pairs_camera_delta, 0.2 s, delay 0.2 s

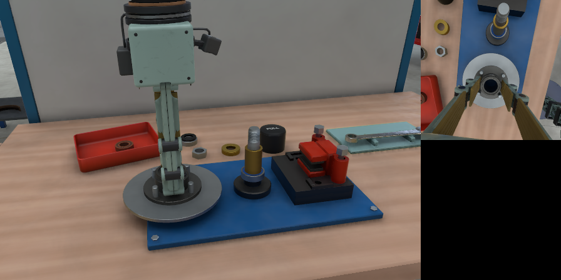R -65 50 583, 2 90 44, 17 43 -88, 56. Camera 372, -3 -90 -44

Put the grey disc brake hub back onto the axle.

position x=+1 y=-49 z=-22 rotation rx=+0.1 ry=+0.0 rz=-0.1 grip=-9
